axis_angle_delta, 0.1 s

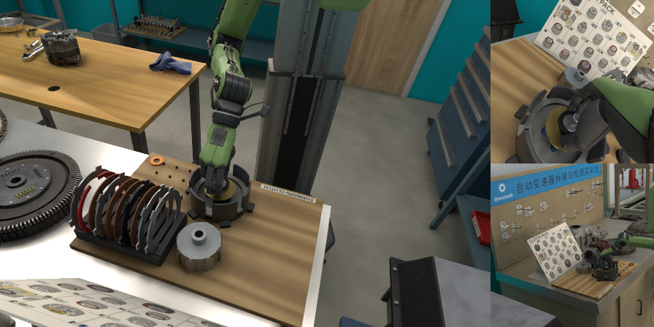R 398 -267 82, 3 -1 -100, 95 -30 4, 41, tips 15 19 125, 24 75 125, 6 75 125, -10 40 66. Base. Camera 929 -241 617, -75 4 -66, -1 100 7

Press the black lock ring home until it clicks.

position: 0.0 0.0 0.1; rotation: 0.75 0.42 0.51 0.1; gripper: 2.6; thumb: 0.0 0.4 -0.1; index: 0.0 -0.1 0.0; middle: 0.0 -0.2 -0.1; ring: 0.0 0.0 -0.2
base: 0.0 0.0 0.0
